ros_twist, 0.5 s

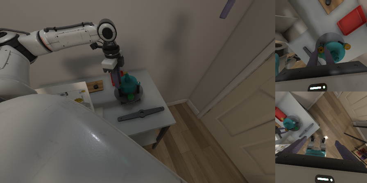R 439 -31 1335, 0 0 -100, 0 -100 0, 128. L 385 353 1007, 0 0 -100, 92 40 0, 25. Base. Head 35 48. Camera 134 45 1363, 55 38 -74, 57 -82 0

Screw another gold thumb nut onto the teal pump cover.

right_twist: {linear: {x: 0.000, y: 0.000, z: 0.000}, angular: {x: 0.00, y: 0.00, z: 0.00}}
right_gripper: {position: 0.128}
left_twist: {linear: {x: -0.001, y: 0.000, z: -0.008}, angular: {x: -0.01, y: -0.02, z: -0.23}}
left_gripper: {position: 0.014}
cmd_vel: {linear: {x: 0.000, y: 0.000}, angular: {z: 0.000}}
head: {pan: 0.00, tilt: 0.00}
